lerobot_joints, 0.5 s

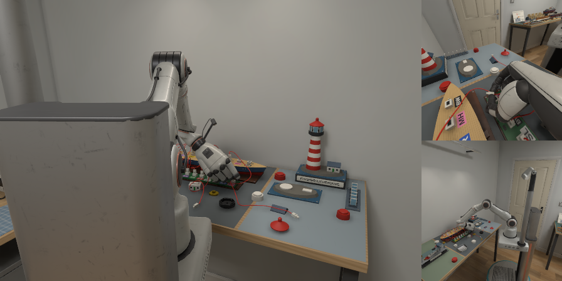R joints -5 52 83 -72 96 166, 634 -161 33, 27 -56 -78, -91 -42 -1, 0, tips 24 54 154, 27 77 156, 9 64 88, -14 62 79, -31 60 72. Torso joints 554. Base. Camera -491 -192 534, 95 11 -29, 11 -99 -2
{"j1.pos": -4.9, "j2.pos": 52.0, "j3.pos": 83.1, "j4.pos": -71.7, "j5.pos": 95.9, "j6.pos": 166.1, "grip.pos": 0, "thumb_x.pos": 23.6, "thumb_y.pos": 54.1, "thumb_z.pos": 153.7, "index_x.pos": 26.9, "index_y.pos": 77.5, "index_z.pos": 156.0, "middle_x.pos": 9.1, "middle_y.pos": 64.0, "middle_z.pos": 88.3, "ring_x.pos": -14.1, "ring_y.pos": 61.8, "ring_z.pos": 79.2, "little_x.pos": -31.3, "little_y.pos": 59.8, "little_z.pos": 71.6, "t1.pos": 554.3, "forward.pos": 0.0, "left.pos": 0.0, "turn_left.pos": 0.0}

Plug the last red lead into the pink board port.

{"j1.pos": 1.6, "j2.pos": 51.6, "j3.pos": 70.0, "j4.pos": -60.1, "j5.pos": 111.3, "j6.pos": 146.1, "grip.pos": 0, "thumb_x.pos": 26.7, "thumb_y.pos": 68.9, "thumb_z.pos": 146.6, "index_x.pos": 29.2, "index_y.pos": 63.1, "index_z.pos": 147.8, "middle_x.pos": 9.2, "middle_y.pos": 64.6, "middle_z.pos": 88.4, "ring_x.pos": -14.3, "ring_y.pos": 61.9, "ring_z.pos": 77.6, "little_x.pos": -31.0, "little_y.pos": 60.2, "little_z.pos": 70.7, "t1.pos": 554.2, "forward.pos": 0.0, "left.pos": 0.0, "turn_left.pos": 0.0}
